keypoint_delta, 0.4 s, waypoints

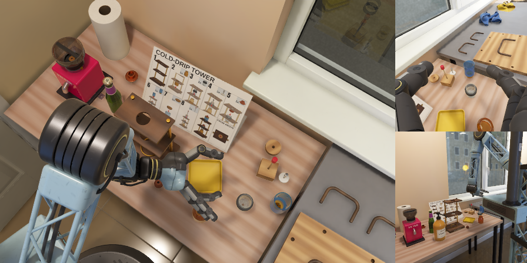R 89 1141 312, 95 30 0, -6 17 -98, 94, tips 0 -62 176, 30 125 157, 0 56 178, -30 125 157. Base. Camera 1505, 3 93 37, 100 -3 0

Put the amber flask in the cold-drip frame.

R447649464487526504502501510t500504499i500500499m500499500r500500499 B500500500
